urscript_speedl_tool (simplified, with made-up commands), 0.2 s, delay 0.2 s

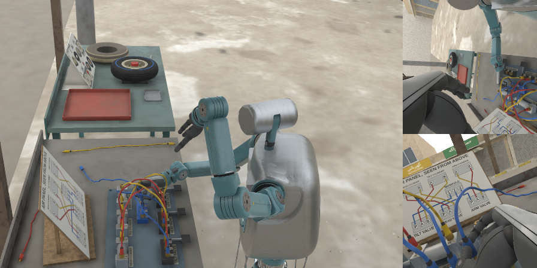R -177 1243 1606, -28 41 -87, -96 -7 28, 2, tips 19 35 106, 19 58 108, 7 45 62. L -16 761 1300, -58 81 3, -13 -6 -99, 96, tips 15 12 123, 21 -106 124, 4 -106 125. Base. Camera 2153, 3 49 87, 100 -7 0

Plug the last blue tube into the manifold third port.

right: speedl(in_tool([-0.004, -0.001, 0.001, -0.07, 0.02, -0.16]), a=5)
right: rq_move(255)
right: set_thumb([0.000, 0.000, 0.000])
right: set_index([0.000, 0.000, 0.000])
right: set_middle([0.000, 0.000, 0.000])
left: speedl(in_tool([0.000, 0.000, 0.000, 0.00, 0.00, 0.00]), a=5)
left: rq_move(0)
left: set_thumb([0.000, 0.000, 0.000])
left: set_index([0.000, 0.000, 0.000])
left: set_middle([0.000, 0.000, 0.000])
set_base([0.000, 0.000, 0.00])
